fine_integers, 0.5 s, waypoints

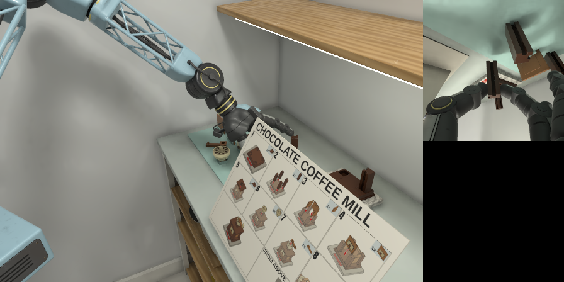R 702 -352 905, 16 -61 -77, 99 7 15, 16, tips 0 -21 176, 30 99 175, 0 19 178, -30 99 175. Base. Camera -17 -640 1438, 71 47 -52, 51 -85 -8
70236,-35216,90456,17618,17946,-4605,1643,0,-2065,17555,3034,9873,17498,0,1908,17753,-3034,9874,17497,0,0,0

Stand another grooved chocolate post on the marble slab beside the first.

74935,-42749,92245,14713,20309,-3348,175,0,-980,17192,3034,9776,17546,0,338,17166,-3034,9777,17545,-21,-2,2
